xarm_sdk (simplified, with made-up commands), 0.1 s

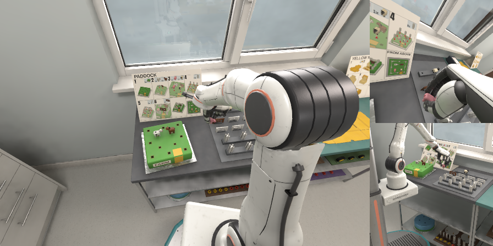R 630 109 127, 2 1 -100, 86 -51 1, 19, tips 21 44 177, 34 82 178, 9 84 178, -15 61 80, -31 60 72. Base. Camera 18 168 783, 64 9 -76, 14 -99 0
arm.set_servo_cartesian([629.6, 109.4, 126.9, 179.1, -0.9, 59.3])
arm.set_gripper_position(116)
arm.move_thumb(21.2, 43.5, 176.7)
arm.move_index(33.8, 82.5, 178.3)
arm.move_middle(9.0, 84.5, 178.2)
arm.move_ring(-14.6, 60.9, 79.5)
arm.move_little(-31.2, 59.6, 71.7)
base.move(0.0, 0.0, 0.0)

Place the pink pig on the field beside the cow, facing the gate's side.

arm.set_servo_cartesian([596.0, 150.7, 127.9, 179.9, -0.1, 51.8])
arm.set_gripper_position(26)
arm.move_thumb(22.1, 54.2, 174.5)
arm.move_index(32.9, 77.2, 176.1)
arm.move_middle(8.7, 79.8, 176.4)
arm.move_ring(-14.9, 61.3, 79.2)
arm.move_little(-30.6, 59.6, 71.7)
base.move(-0.1, -0.1, 0.0)
